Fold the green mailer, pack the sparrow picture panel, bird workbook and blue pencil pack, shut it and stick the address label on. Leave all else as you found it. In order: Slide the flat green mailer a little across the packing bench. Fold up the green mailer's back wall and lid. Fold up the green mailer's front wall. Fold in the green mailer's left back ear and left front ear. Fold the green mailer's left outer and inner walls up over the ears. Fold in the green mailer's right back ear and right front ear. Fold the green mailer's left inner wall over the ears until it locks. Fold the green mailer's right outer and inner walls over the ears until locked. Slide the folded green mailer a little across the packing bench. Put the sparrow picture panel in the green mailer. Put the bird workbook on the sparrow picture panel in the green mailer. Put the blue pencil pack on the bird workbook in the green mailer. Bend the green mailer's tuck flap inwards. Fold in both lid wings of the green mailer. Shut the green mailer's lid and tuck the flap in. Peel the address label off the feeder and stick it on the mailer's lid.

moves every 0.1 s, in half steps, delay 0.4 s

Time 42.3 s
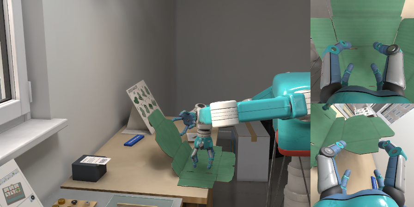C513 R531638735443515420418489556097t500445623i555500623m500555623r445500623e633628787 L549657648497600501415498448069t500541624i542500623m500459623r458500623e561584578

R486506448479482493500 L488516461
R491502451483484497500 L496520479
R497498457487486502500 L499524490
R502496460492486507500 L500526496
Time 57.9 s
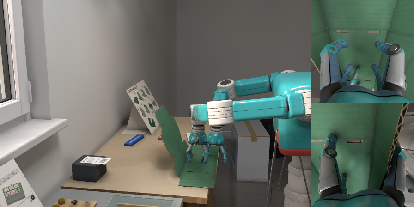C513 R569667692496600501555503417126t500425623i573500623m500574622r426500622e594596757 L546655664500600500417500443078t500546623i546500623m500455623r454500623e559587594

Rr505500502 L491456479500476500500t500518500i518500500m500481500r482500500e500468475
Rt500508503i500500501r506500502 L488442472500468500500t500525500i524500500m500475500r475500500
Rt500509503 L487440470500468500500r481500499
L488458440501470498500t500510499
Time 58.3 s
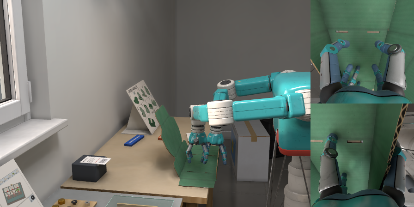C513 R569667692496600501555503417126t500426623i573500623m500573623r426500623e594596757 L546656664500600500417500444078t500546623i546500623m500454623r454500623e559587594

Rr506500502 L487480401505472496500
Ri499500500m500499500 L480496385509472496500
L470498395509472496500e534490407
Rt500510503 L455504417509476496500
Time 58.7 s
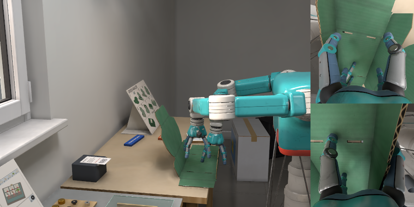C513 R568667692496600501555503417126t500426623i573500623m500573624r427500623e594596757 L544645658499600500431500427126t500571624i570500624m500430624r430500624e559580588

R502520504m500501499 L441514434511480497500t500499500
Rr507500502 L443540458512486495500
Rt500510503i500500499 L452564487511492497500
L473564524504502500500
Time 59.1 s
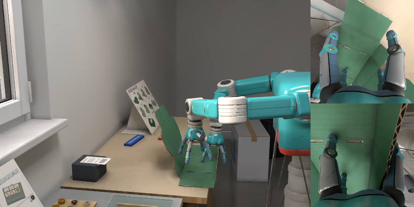C513 R568667692496600501555503417126t500426623i572500624m500572624r427500623e594595757 L540642636501600506449506414126t500573623i572500623m500427623r427500623e565577566

Rt500511503i501500499 L492546555498510503500
R502518504 L509524558494518503500
L522510542492522502500
Rr508500503 L536500514487528502500
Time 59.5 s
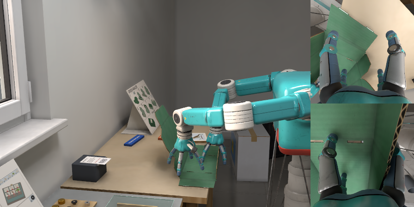C513 R568667692496600501555503417126t500426623i572500624m500572623r427500622e594595757 L528650627503599515459515410126t500572623i572500623m500427623r427500623e567583561

Rt500511504 L549492486484534500500e499478493
Rt500512504 L557490477488526498500
Rr508500504 L557494481490512497500r502500501
Ri500500501 L546494492492500498500
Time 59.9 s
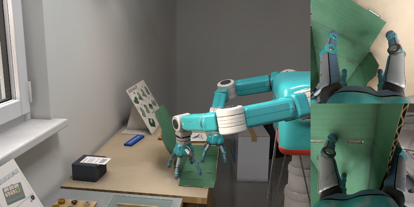C513 R568667692496600501555503417126t500426622i573500623m500573623r426500622e594595757 L530657637503599511448511415126t500572623i572500623m500427623r427500623e564588570

Rr509500504 L540496502495494497500r503500502
Rt500512505i500500501 L536496509498488499500r506500503
L532498516498482499500r510500504
Rm500501501 L526498526497472501500r513500506
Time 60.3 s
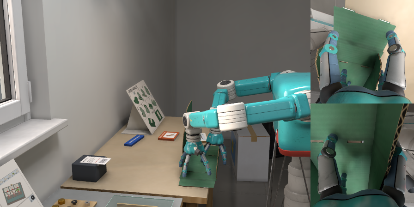C513 R568667692496600501555503417126t500426622i573500623m500573623r426500622e594596757 L541656633504600501434504425126t500572623i572500623m500427623r425500622e564584567

Ri499500500 L521502532496466502500r514500506
Rt500511503m500500501 L514502528495474502500r515500506
Ri499500500 Lr516500506
Rm500498501 Lr517500506
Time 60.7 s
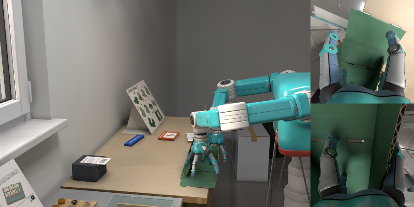C513 R568667692495600499556502417126t500427624i574500623m500573623r428500623e594596758 L548656633504600500443503418126t500572623i572500623m500427623r419500619e565583566

Rt500511503m500498500r506500502 Lr518500507
Lt500498500i499500500m500502500r516500506
L506504510500502500500t500490500i490500500m500510500r509500504
Rm500500499 L505506516501498503500t500488500i488500500m500512500r507500503
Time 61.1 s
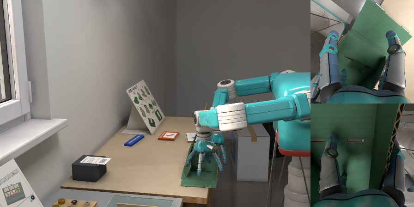C513 R568667692495600499556502417126t500428624i573500623m500574623r428500624e594596758 L550656637502600500461501408126t500572623i572500623m500427623r421500620e564584568

Rt500510503 L498508520501498503500t500490500i489500500m500510500r506500503
Rr505500502 L492508518500500500500t500493499i505500499m500510499
Rm500501499 L482510515498496499500t500495500m500510500r506500503
L475510511499490497500t500496500m500510500
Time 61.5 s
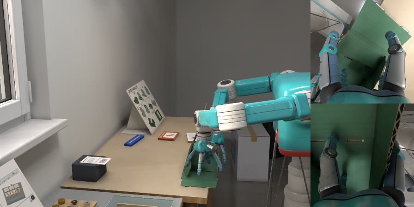C513 R568667692495600499556502417126t500428623i572500624m500572624r428500623e594596758 L550656638501600500462500408125t500569623i570500624m500431624r422500621e564584569

Rm500501500 L469508510501488498500t500496500m500511500
Ri501500499m500501500 L467506509500488500500t500496500m500511500
Rr504500502 L476500505498490499500t500496500m500510500
L489494503500492500500t500497500m500505500e497492510
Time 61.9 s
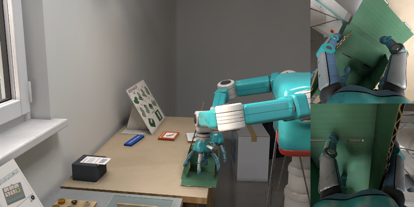C513 R568667692495600500556503417126t500427623i572500624m500572623r428500623e594596758 L548657640499600500466500406099t500557623i568500623m500444623r422500621e563585571

L496492502500492500500t500497500m500504500
Rr504500501 L498492503500490500500t500497500
Rt500510503m500500501 L500492504t500497500
Ri500500501r503500501 L499492506t500497500
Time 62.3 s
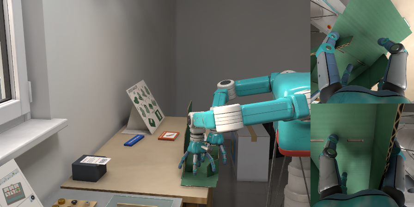C513 R568667692496600501556503417126t500427623i573500623m500573623r428500624e594596757 L543658642500600500474500403083t500553623i571500622m500457624r426500623e562587574

Rm500499501 L500494509t500497500
L500496512t500497500
Ri499500500 L500498516
Ri499500500m500499500r503500501 L503498520t500498500
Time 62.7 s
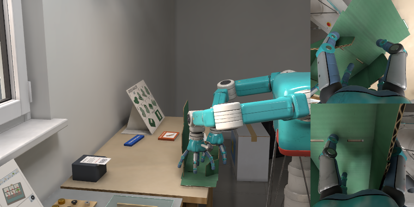C513 R568667692496600501556503417126t500427623i573500623m500573623r428500623e594596757 L543657642500600500480500402076t500549623i570500623m500460624r426500623e562585575

Ri499500500 L503498523500500500500
Rr502500501 L503500527
L506500531t500504501i489500503m500510498r511500504
L509498537t500492499i469500504m500526492r531500506
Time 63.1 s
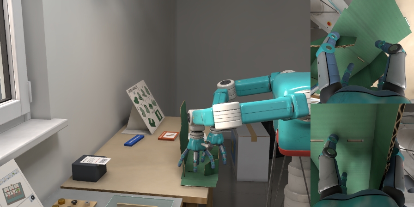C513 R568667692496600501556503417126t500427623i573500623m500573623r428500623e594596757 L543656644500600500480500402072t500546623i570500623m500460624r426500623e561585576

L510498540t500478495i450500498m500540481r553500502
L510500543t500469490i445500489m500538477r559500493
L512502544t500477492i460500487m500527483r548500488
Ri500500499 L519502548t500514504i515500499m500470509r506500495
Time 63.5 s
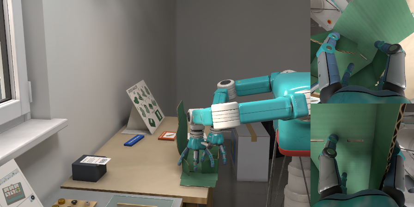C513 R568667692496600501555503417126t500427623i572500623m500572623r428500623e594596757 L543656648500600500482500402070t500545623i568500623m500462623r426500623e561586579

L509506549i530500503m500460510r501500495
Rr502500501 L488510549i534500503m500454508r495500496
L483510539i525500500m500469500r497500497
Li516500498m500491499r497500498
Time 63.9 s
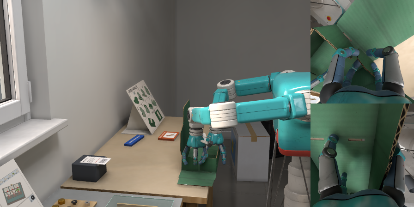C513 R568667693495600501554503416126t500427623i573500623m500572623r428500623e594596758 L543656653498600500485500401014t500518616i515500619m500490613r460500627e560586584

Ri500500501r505500502 L517496498i508500499m500509500r497500500
L549488491i503500500m500515500
Rt500512504i500500501 L545488489i499500500m500513500r499500501e500484484
Rr506500503 L520494489i496500501r500500501e501490487
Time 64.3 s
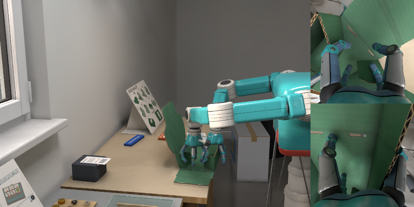C513 R568667693496600502553504415126t500426622i572500622m500572623r426500622e594596758 L541658662500600501482501402078t500539623i546500623m500448623r462500621e559589592

L495498476i497500500r500500501e502496480
Rt500513505i498500501 L481502457i498500501r501500502
L474500444i497500501
Rr507500503 L476494438i496500500
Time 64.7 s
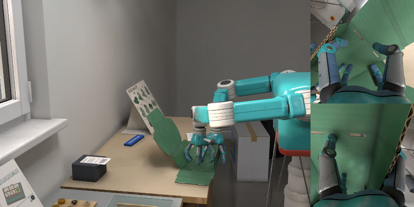C513 R568667693496600501554504416126t500426622i574500623m500572623r426500623e594596758 L548656660499600500481500402070t500540623i549500622m500457623r459500621e559587590

Rt500513504r507500502 L481478441i495500500r501500500
Ri499500500 L488458452
L496438463
Ri499500500 L502426471
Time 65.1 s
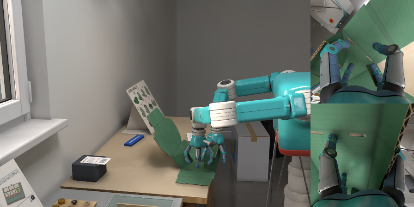C513 R568667693496600501554504416126t500426623i573500623m500572623r426500623e594596758 L545656652500600500480500402067t500540623i545500623m500460623r459500623e560586583

Rr507500503 L503444483
Rt500513504r508500503 L501476494
hold
hold
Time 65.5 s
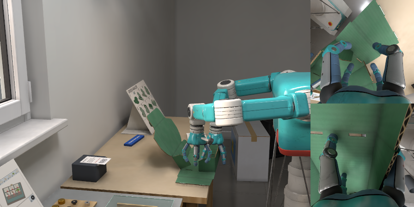C513 R568667693496600502554504416126t500426623i572500623m500572623r426500623e594596757 L543648642499600500480500402067t500540623i541500623m500460623r460500623e562581573

L466508446499468493500t500502500i501500500m500499500r498500500e512498470
Ri501500500 L436516397501434487500t500510500i510500500m500490500r490500500e524500445
Rt500513504r508500503 L433528391503424486500t500518500i518500500m500482500r482500500
Rt500513504r509500503 L444538416501428487500t500525500i525500500m500475500r475500500
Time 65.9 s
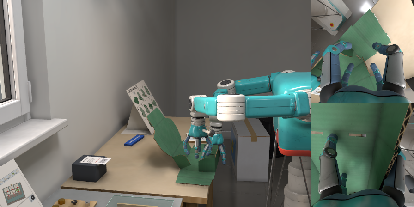C513 R568667693496600502554504416126t500426623i572500623m500572623r426500623e594596757 L543640639499600500480500402067t500540623i540500623m500460623r460500623e563577570

L459550447500440488500t500522501i525500500m500475500r475500500
L470558472499456493500t500514500i517500499
L482566487499478497500t500508499
Ri499500500 L489566496t500503499
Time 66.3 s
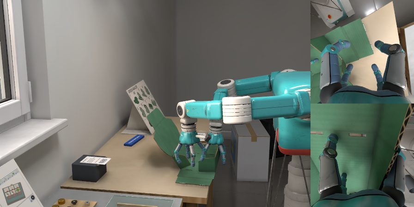C513 R568667693496600502554504416126t500427623i573500623m500572623r427500623e594595757 L533644623507600503519501402083t500549623i548500624m500452623r452500623e567577561

Rr509500504 L496552500
L500534500500500500500
L508516498
L517512494r501500500
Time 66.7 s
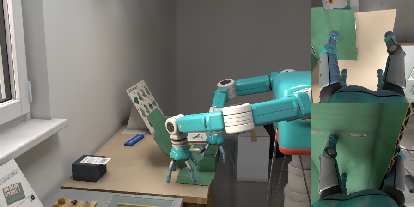C513 R568667693496600502554504416126t500427623i573500623m500572623r427500623e594595757 L526656615512599506551499414126t500571624i572500623m500427623r427500623e568585561

L521510491
L525508489r506500502e507494483
Rr510500503 L526506491r509500503
L525504493r511500505
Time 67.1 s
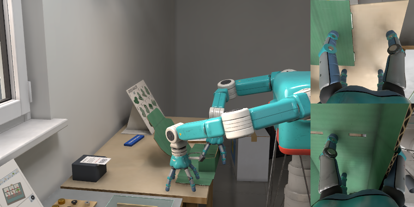C513 R568667693495600501554504416126t500427623i573500623m500572623r427500623e594595757 L526663615511599506551499414126t500573623i573500623m500427623r424500622e567589562

L522506494r512500505
Ri499500501 L517502494r513500505
L512490495r514500506
L509476496r514500506
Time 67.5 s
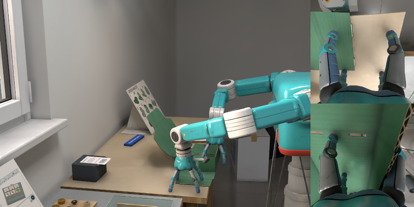C513 R568667693495600501554504416126t500427623i573500623m500572623r427500623e594596758 L530664614510599505551499414126t500573623i573500623m500427623r420500620e569587558

L513468494504500500500r510500504
L523468488507500504500r498500500
L550474480506498506500r494500498
L576478472508498507500r493500497
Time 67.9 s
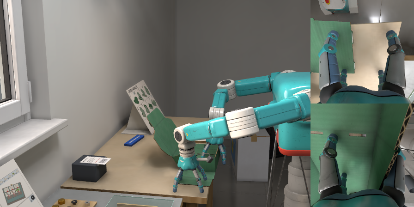C513 R568667693496600502554504416126t500427623i573500623m500572623r427500623e594596757 L534663613511599505551499414126t500573623i573500623m500427623r427500623e570586556

Rt500514504 L602482461508500507500
Ri500500499r511500504 L613486458506500506500r497500499
L574492475504500505500
hold
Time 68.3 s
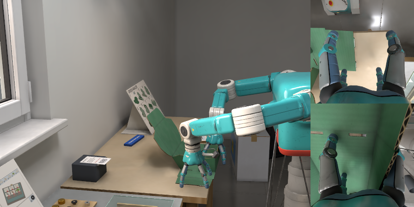C513 R568667693496600501554504416126t500427623i572500624m500572623r427500623e594596757 L540657610508599509551503414126t500573623i573500623m500427623r432500625e575582549

Ri501500500
L497500501
L492498502498500499500
L449498517489500496500e454510536
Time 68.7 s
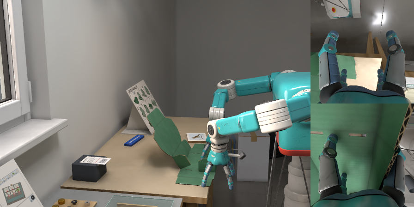C513 R568667693495600502554504416126t500427623i572500623m500572623r427500623e594596758 L560654603503599513551510415126t500573623i573500623m500427623r427500623e589576535

L407500535481500494500e420520572
L397500540476502493500e416524588
L404502535473502494500e424520593
Rr512500504 L413506531480500498500
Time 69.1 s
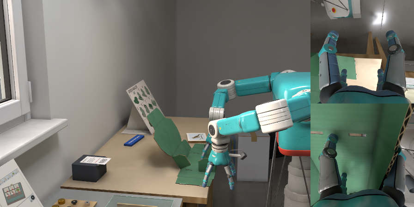C513 R568667693496600501554504416126t500427623i573500623m500572623r427500623e594596758 L560654603503599513551510415126t500573623i573500623m500427623r427500623e589576535

L421512529489500499500
R506514497 L443522520496500500500
R506512497i499500501 L465530513497500501500
R506508497 L484532505
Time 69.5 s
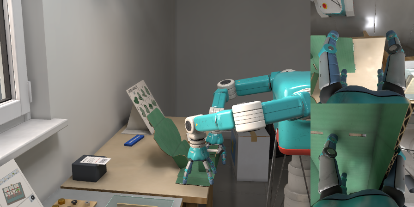C513 R568667693495600501554504416126t500427623i573500623m500572623r427500623e594596757 L540655610508600496550493414126t500573623i573500623m500427623r427500623e572580553

R506506497 L497526501
L508514498
Rt500513504 L516504495
Ri499500500 L522500494
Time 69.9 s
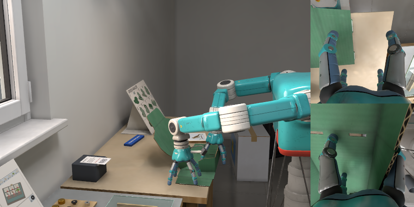C513 R568667693496600501554503416126t500427623i573500623m500572623r427500623e594596758 L527659615509599491550487415126t500573623i573500623m500427623r427500623e565585565

L523498492m500501500
L525498493m500503500
Rt500512504r509500503 L524500495
L519500495
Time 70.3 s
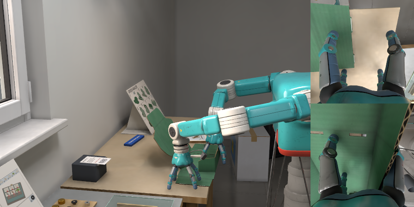C513 R568667693497600501554503416126t500428623i573500624m500572623r428500623e594596758 L528663615508599491551488415126t500573623i573500623m500426623r427500623e565587565

Rt500511504 L514498496m500505502
R505512498i499500500r508500503 L506484497
R505516498 L504470498m500505503
R504520500t500510503r507500503 L510468494506500501500m500501501e513476477
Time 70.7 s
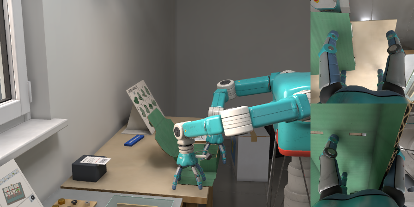C513 R568667693497600501555502417126t500428624i572500623m500572623r429500624e594596758 L533663614508599491551488415126t500573623i573500623m500425622r427500623e567586561

R504522500i500500499r507500502 L522474490514500503500m500499500
Rt500509503 L548482477519500504500
Ri501500500r506500502 L577486470521500503500
Rt500509503i501500500r506500502 L603490460523500504500
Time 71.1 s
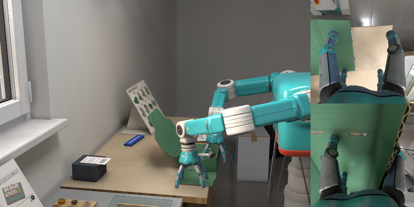C513 R568667692497600501555503417126t500428624i572500623m500572623r429500624e594596758 L535660613508599491551488415126t500573623i573500623m500429623r427500623e568585560

Rt500508502i501500500 L612492458520498505500
Rr505500502 L573494472512500502500
hold
Rt500508503
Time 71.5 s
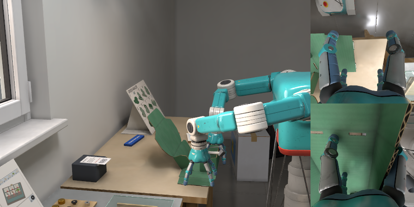C513 R568667692496600501555503416126t500428624i572500623m500572623r429500624e594596757 L545655608505600504551501414126t500573623i573500623m500428623r427500623e577580546

Ri499500501r505500502 L497500501499500497500
Rr504500502
Rt500507503 L498504495503498499500
Rr504500501 L504526472514496496500
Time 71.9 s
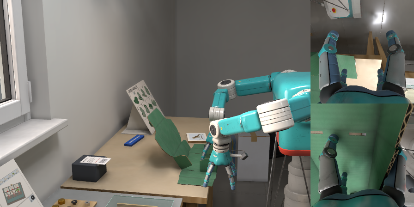C513 R568667692496600501555503416126t500428623i573500623m500572623r429500624e594596758 L561654603502599514551511414126t500573623i573500623m500428623r427500623e590575534

L512550451525494493500
Rt500507502r503500501 L512558454530492492500
L510558471530492492500
Rr503500501 L505564487525494493500
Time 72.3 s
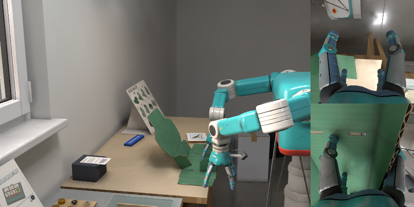C513 R568667692496600501555503416126t500427623i573500623m500572623r428500624e594596757 L561655602503599514551511415126t500573623i573500623m500428623r427500623e590576534

L503566499519498495500e492536502
Rt500506502 L501556510516498495500e487536506
L502542517516498495500e490532506
Rr502500501 L506524531e489528507
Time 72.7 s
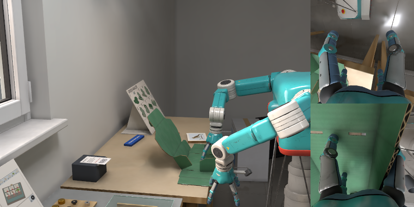C513 R568667692496600501555503416126t500427623i573500623m500572623r428500623e594596757 L564667594508593535557524421126t500573623i573500623m500428623r427500623e598578529

L509508542503500499500e485516510
L505496535
L503486523
L501466510499498497500
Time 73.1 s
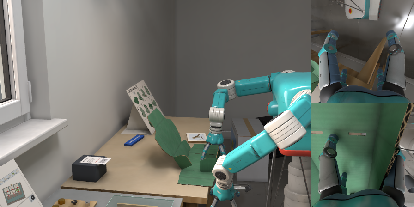C513 R568667692496600501555503417126t500427623i573500623m500572623r428500623e594596757 L564679596511587548559533426126t500573623i573500623m500428623r427500623e596586530

L498444503499496497500
L494438503499494497500
L493448508499494497500m500499500
Ri499500500r502500501 L497468526499496497500m500498499
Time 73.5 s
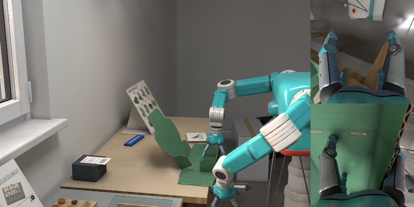C513 R568667692496600501555503417126t500427623i573500623m500572623r428500623e594596757 L566679603511587549559534427126t500573623i573500623m500428623r427500623e594587531

L503488543
L507500552
Rm500501500r501500502 L509504553m500498499
L510502552
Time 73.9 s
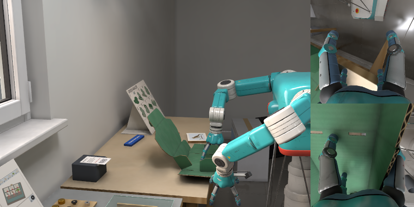C513 R568667692496600501555503417126t500427623i573500623m500572623r428500623e594596757 L566667604511587549563532429126t500573623i573500623m500429624r427500623e596581530

Rt500507503 L508496546495500502500e467504525
L505480535485500503500e466490527
Rm500499500r502500500 L501464523474504506500
L493460512470514513500
